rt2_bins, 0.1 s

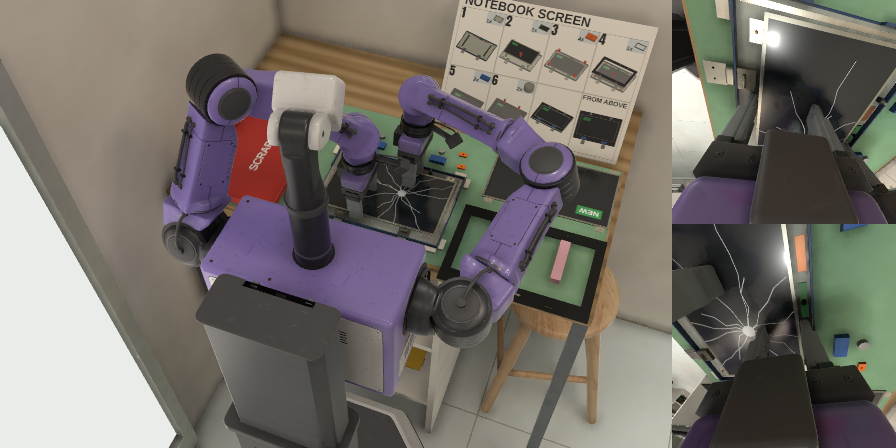R 483 -31 29, -13 0 -99, 99 -2 -13, 45. L 379 48 28, 8 0 -100, 100 -1 8, 71. Base. Camera -566 -350 1228, 56 28 -78, 38 -92 -6

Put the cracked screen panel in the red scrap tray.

0 127 129 128 128 128 128 135 129 127 128 128 128 128 64 128 128 128
